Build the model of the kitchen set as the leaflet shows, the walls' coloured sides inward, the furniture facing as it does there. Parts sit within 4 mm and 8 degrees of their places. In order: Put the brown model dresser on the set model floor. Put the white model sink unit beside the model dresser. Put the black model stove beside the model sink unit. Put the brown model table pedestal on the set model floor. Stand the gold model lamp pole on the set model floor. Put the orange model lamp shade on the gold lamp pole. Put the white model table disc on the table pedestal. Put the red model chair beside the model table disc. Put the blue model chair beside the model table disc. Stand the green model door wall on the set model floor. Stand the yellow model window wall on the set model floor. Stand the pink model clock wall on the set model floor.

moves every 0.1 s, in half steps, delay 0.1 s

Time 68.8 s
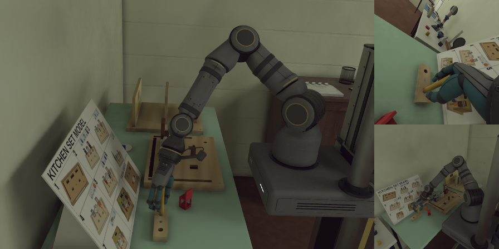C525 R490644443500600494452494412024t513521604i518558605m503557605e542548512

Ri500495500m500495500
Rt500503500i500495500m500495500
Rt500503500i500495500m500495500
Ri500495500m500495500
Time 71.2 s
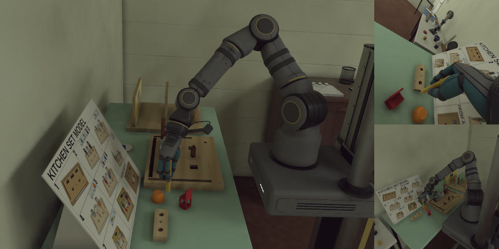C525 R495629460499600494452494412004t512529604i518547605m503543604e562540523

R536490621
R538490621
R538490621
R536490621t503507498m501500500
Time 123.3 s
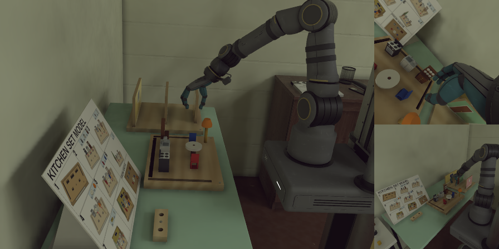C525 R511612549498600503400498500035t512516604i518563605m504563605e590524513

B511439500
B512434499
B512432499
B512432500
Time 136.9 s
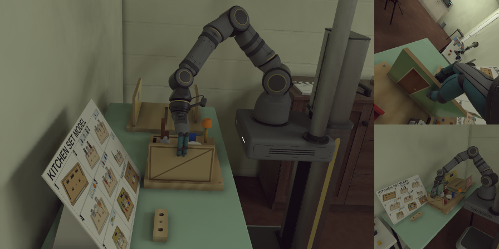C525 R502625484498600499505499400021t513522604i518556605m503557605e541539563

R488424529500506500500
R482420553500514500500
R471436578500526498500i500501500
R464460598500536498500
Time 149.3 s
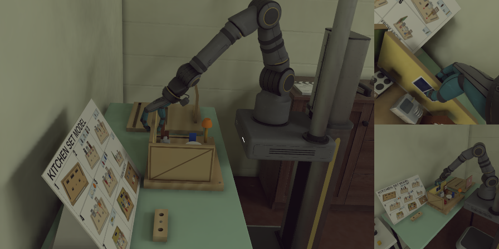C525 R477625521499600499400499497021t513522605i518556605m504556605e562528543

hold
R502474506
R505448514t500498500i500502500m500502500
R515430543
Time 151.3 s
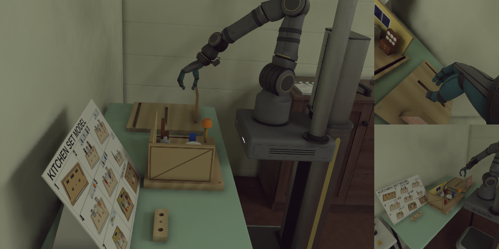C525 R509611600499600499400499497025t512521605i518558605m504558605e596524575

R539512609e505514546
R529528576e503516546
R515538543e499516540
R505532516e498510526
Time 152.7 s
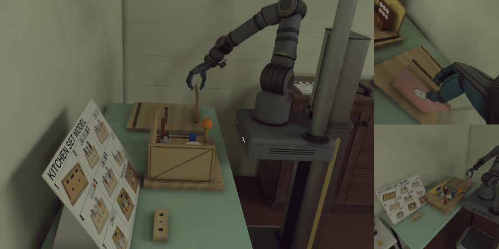C525 R516621618500600500400500497025t512521605i518558605m504558605e596529589

R500530500
hold
hold
Rt500504500i500498500m500498500
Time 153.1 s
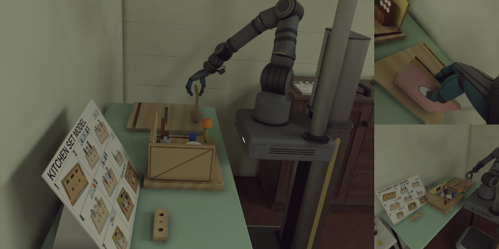C525 R516626618500600500400500497025t512521605i518558605m504558605e596530592

Rt500506500i500496500m500496500
Rt500506500i500496500m500496500
Rt500506500i500495500m500496500
Rt500505500i500495500m500496500
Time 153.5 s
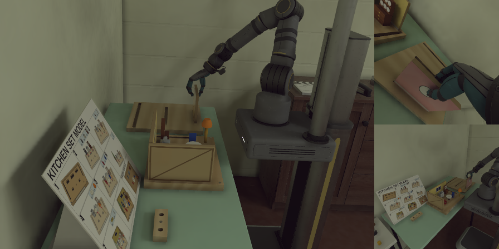C525 R516626618500600500400500497015t513527605i518554605m504554605e596530592

Rt500505500i500495500m500496500
Rt500505500i500495500m500496500
Rt500501499i500500499m500495500
Rt500505498i500498499m500500499
R498500500t501509497i500496499m500499499
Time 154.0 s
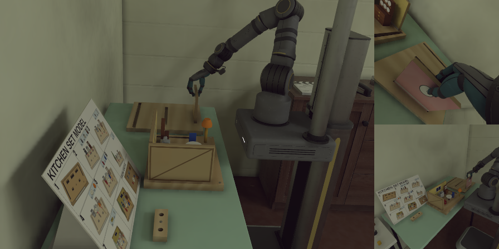C525 R516626618500600500400500497009t513528605i518551605m504550606e596530592

Rt501512496i500494498
Rm500497499
hold
Rt501509497
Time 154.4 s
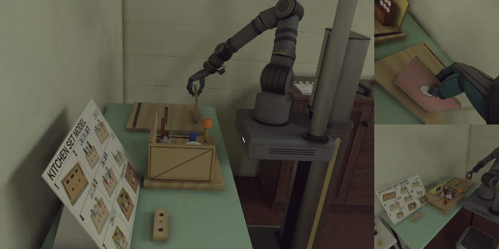C525 R516626618500600500400500497008t513531604i518551605m504551605e595530592

hold
hold
R498476500
R498456498500502500500
R493444488500512500500
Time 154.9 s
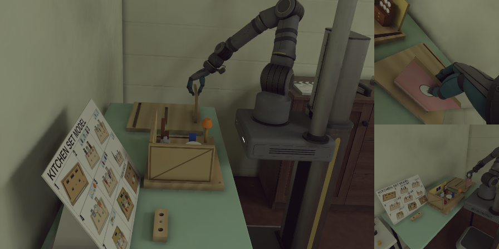C525 R516623618500600500400500497008t513531604i518551605m504551605e596529589

R488450473500522500500
R481466455500534500500
R477482446502542500500
R478496442502544500500
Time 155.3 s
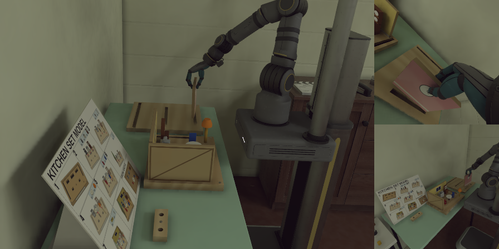C525 R513615612500600501401500515008t513531604i518551605m504551605e593523575

R478500444500542498500
R479498447500540500500
R479496449500538500500
R479496449500536502500e491498453
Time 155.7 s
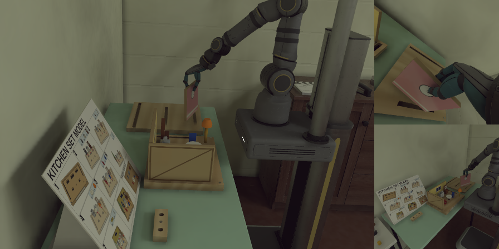C525 R510615603501600501408500540008t513531604i518551605m504551605e589521564

R479496447500538500500e489500457
R477496446500540500500
R476496444500544500500
R474496442500546502500
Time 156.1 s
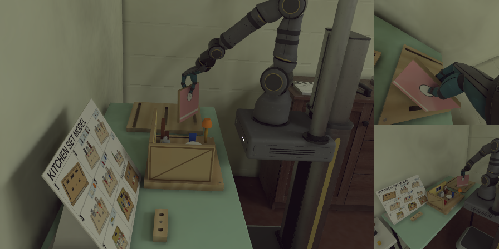C525 R507615593502600501420501560008t513531604i518551605m504551605e587521557

R472496440500548502500
R472494438502548502500
R474496438502548500500
R474496438500548500500m500496498
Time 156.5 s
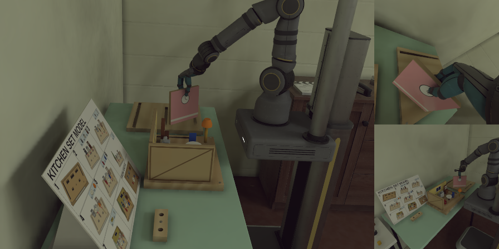C525 R502614583502600502441499581008t513531604i518551605m504551605e582521557

R476496438500548500500
R476496440500548500500
R476496440500548500500
R476498440500546500500
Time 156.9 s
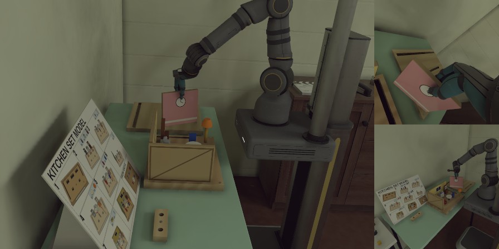C525 R498613572502600502467499594008t513530604i518551605m503551605e571523561

R476498442500546500500
R478502444502544498500
R483516459500534498500
R490532475
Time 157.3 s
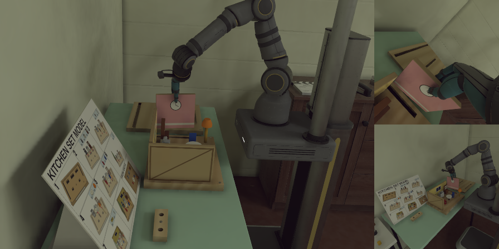C525 R494614562503600502493499600008t513530604i518551605m503551605e558528564

R497530492500508500500
hold
hold
R500500502
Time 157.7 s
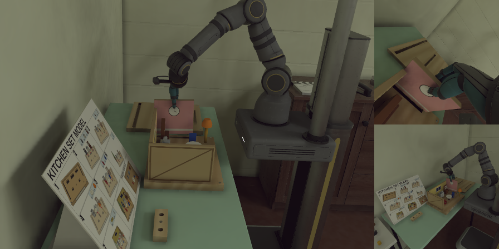C525 R493618560503600502497498600008t513530604i518551605m503551605e554529564

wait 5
R496504496500500498500
R495510492502500498500
R493514489502500496500
R494512494
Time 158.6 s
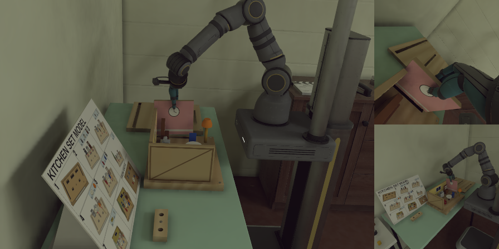C525 R493619560504600502497498600008t513530604i518551605m503551605e553530564

R498512498
R498512500
R496512500
R492508501
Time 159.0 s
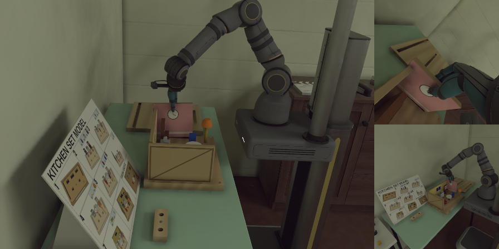C525 R493621559505600503497497600008t513530604i518551605m503551605e551532564

R494506502500500502500
R500504502500500504500
R504504500500500506500
R506502500
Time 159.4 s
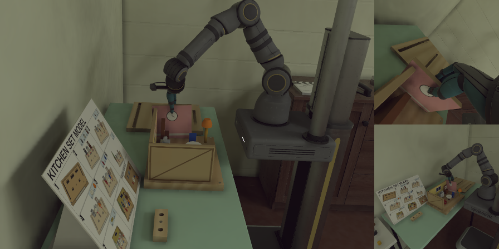C525 R492623559504600503497497600008t513530604i518551605m503551605e550532564

R506502500500500504500e506498506
R506502502500500504500
R506504502500500506500
R506506502
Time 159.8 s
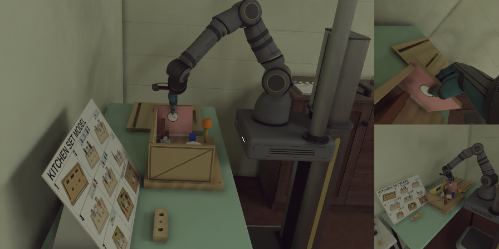C525 R493623559501600503497497600008t513530604i518551605m503551605e551532564

R504510500
R502512500
hold
hold
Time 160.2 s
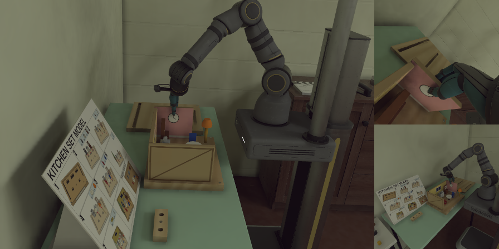C525 R493625559499600503497497600008t513530604i518551605m503551605e551532564

hold
R500502502t501507498i499495499m500497499
Rt500502500i500498500m500499500
Rt500499500i500501500m500501500
Rt500499500m500502500
Rt500498500i500502500m500502500
Rt500498500i500503500m500503500
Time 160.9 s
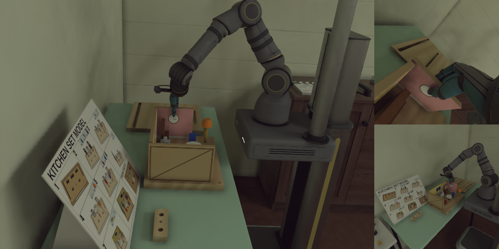C525 R494625559499600503497497600011t513529605i518552605m503552605e551532564

Rt500494500i500505500m500504500
Ri500504500m500503500
Ri500502500
hold
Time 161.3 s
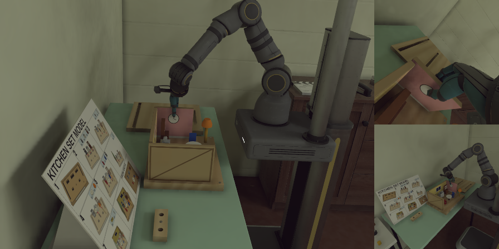C525 R494625559499600503497497600020t512524605i518556605m503556605e551532564

hold
hold
hold
hold
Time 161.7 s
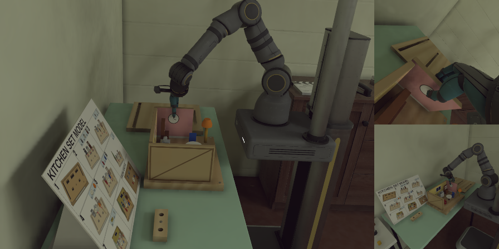C525 R494625559499600503497497600021t512523605i518556605m503556605e551532564

hold
hold
hold
R502474500
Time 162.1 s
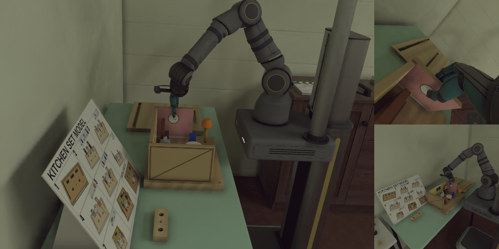C525 R494625559499600503497497600021t512523605i518556605m503556605e551532564

R506446500t500497500i500502500m500502500
R522414501t500492500i500508500m500508500
R538400502t500487500i500513500m500513500
R560396504t500485500i500514500m500515500
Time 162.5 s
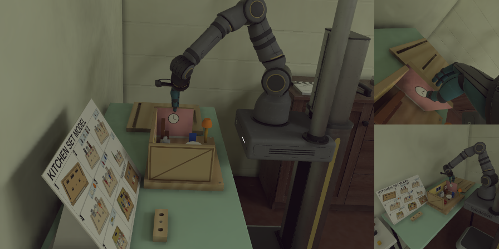C525 R496615559499600502497498600030t512518605i518561605m503561605e561526562

R574400505
R582408503
R580418503
R564442502
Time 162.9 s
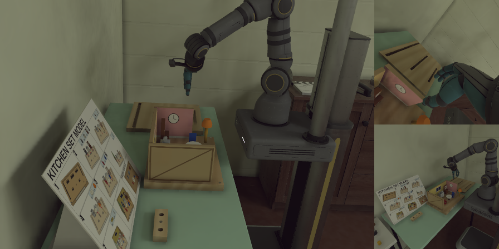C525 R509598559499600503497497600054t512506605i518572605m503573605e584522554

R542468503
R520488503
hold
hold
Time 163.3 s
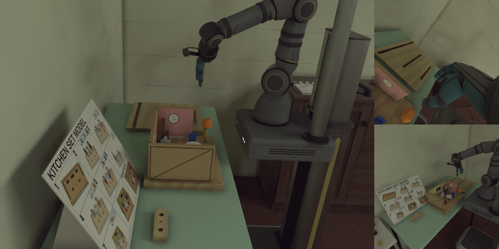C525 R516592559499600503497497600055t512505605i518573605m503573605e592522551

hold
hold
hold
hold
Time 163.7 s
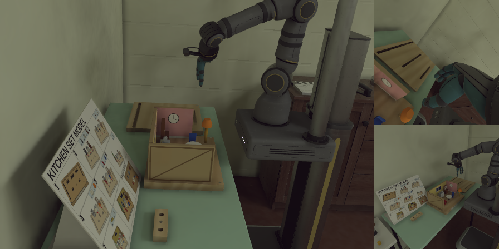C525 R516592559499600503497497600055t512505605i518573605m503573605e592522551

hold
hold
hold
hold
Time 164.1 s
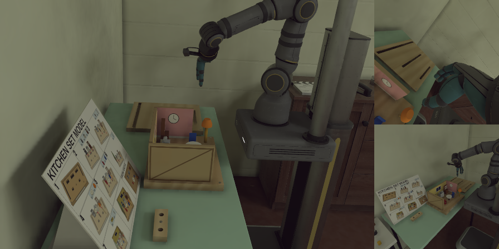C525 R516592559499600503497497600055t512505605i518573605m503573605e592522551

done
